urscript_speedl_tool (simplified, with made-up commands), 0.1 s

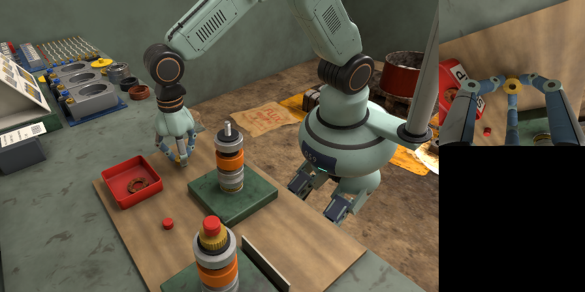R -136 467 589, -1 100 0, 99 1 -17, 29, tips 0 -21 146, 20 11 146, -20 13 146. Base. Camera 1365, -4 60 80, 100 7 0

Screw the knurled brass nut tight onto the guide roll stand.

speedl(in_tool([-0.029, 0.035, -0.209, 0.00, 0.00, -0.46]), a=5)
rq_move(229)
set_thumb([0.000, 0.000, 0.000])
set_index([0.000, 0.000, 0.000])
set_middle([0.000, 0.000, 0.000])
set_base([0.000, 0.000, 0.00])
